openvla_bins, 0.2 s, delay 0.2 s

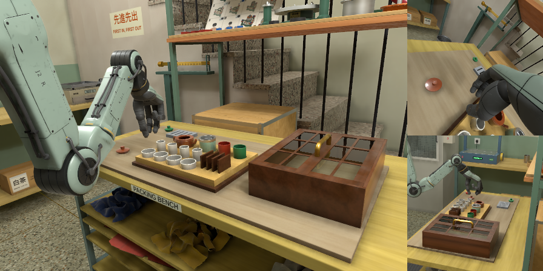R -188 -19 956, 6 96 29, 25 -30 92, 30, tips 20 31 149, 31 81 150, 8 81 150, -13 48 80. Base. Camera 351, -5 -96 -29

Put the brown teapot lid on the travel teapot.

97 134 139 126 110 123 67 128 127 128 128 128 128 128 128 128 128 128 128 128 128 128
